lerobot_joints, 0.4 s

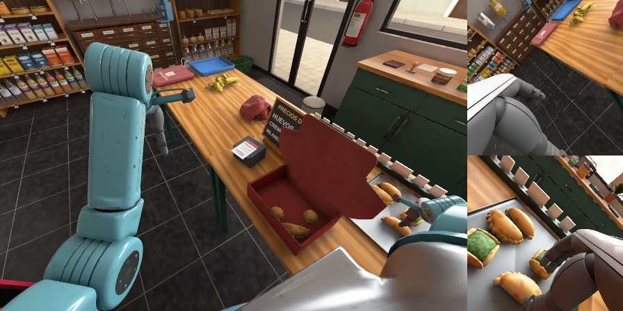R joints -43 33 44 91 19 -52 60, 112 -701 70, 1 -2 -100, 16 -99 2, 50, tips 15 14 125, 21 79 125, 4 79 125. L joints 52 -24 -25 90 -16 -111 25, 510 -26 382, 0 0 -100, -100 0 0, 96, tips 15 12 123, 21 -106 124, 4 -106 125. Torso joints 448. Base. Head -26 46. Camera 102 -35 687, 63 -30 -72, -43 -90 0
{"right_j1.pos": -42.8, "right_j2.pos": 32.5, "right_j3.pos": 44.4, "right_j4.pos": 91.4, "right_j5.pos": 18.9, "right_j6.pos": -52.2, "right_j7.pos": 59.6, "right_grip.pos": 52, "right_thumb_x.pos": 15.2, "right_thumb_y.pos": 14.4, "right_thumb_z.pos": 124.6, "right_index_x.pos": 21.4, "right_index_y.pos": 79.3, "right_index_z.pos": 125.3, "right_middle_x.pos": 4.3, "right_middle_y.pos": 79.0, "right_middle_z.pos": 125.1, "left_j1.pos": 51.8, "left_j2.pos": -23.6, "left_j3.pos": -25.3, "left_j4.pos": 90.1, "left_j5.pos": -16.3, "left_j6.pos": -111.3, "left_j7.pos": 24.8, "left_grip.pos": 100, "left_thumb_x.pos": 15.2, "left_thumb_y.pos": 12.0, "left_thumb_z.pos": 123.1, "left_index_x.pos": 21.2, "left_index_y.pos": -105.7, "left_index_z.pos": 124.2, "left_middle_x.pos": 4.1, "left_middle_y.pos": -106.2, "left_middle_z.pos": 125.3, "t1.pos": 448.3, "forward.pos": 0.0, "left.pos": 0.0, "turn_left.pos": 0.0, "pan.pos": -25.8, "tilt.pos": 45.8}

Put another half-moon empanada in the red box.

{"right_j1.pos": -39.2, "right_j2.pos": 32.6, "right_j3.pos": 40.1, "right_j4.pos": 84.9, "right_j5.pos": 16.5, "right_j6.pos": -47.6, "right_j7.pos": 60.1, "right_grip.pos": 58, "right_thumb_x.pos": 15.3, "right_thumb_y.pos": 11.4, "right_thumb_z.pos": 124.6, "right_index_x.pos": 21.4, "right_index_y.pos": 82.3, "right_index_z.pos": 125.3, "right_middle_x.pos": 4.3, "right_middle_y.pos": 82.0, "right_middle_z.pos": 125.1, "left_j1.pos": 51.7, "left_j2.pos": -23.5, "left_j3.pos": -25.3, "left_j4.pos": 90.1, "left_j5.pos": -16.2, "left_j6.pos": -111.2, "left_j7.pos": 24.8, "left_grip.pos": 100, "left_thumb_x.pos": 15.2, "left_thumb_y.pos": 12.0, "left_thumb_z.pos": 123.1, "left_index_x.pos": 21.2, "left_index_y.pos": -105.7, "left_index_z.pos": 124.2, "left_middle_x.pos": 4.1, "left_middle_y.pos": -106.2, "left_middle_z.pos": 125.3, "t1.pos": 449.1, "forward.pos": 0.0, "left.pos": 0.0, "turn_left.pos": 0.0, "pan.pos": -25.8, "tilt.pos": 45.8}
